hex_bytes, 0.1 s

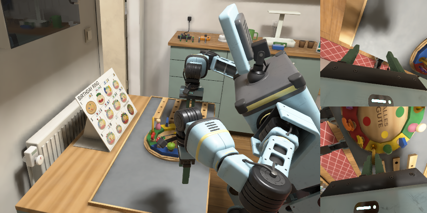R 168 630 1213, 0 100 0, -98 0 20, 10. L 102 631 754, 0 100 -1, -5 1 100, 80. Base. Camera 781, 1 45 89, 100 -3 0

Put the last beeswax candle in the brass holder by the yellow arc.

80E802826800800800FFF800800800800800800469800800800
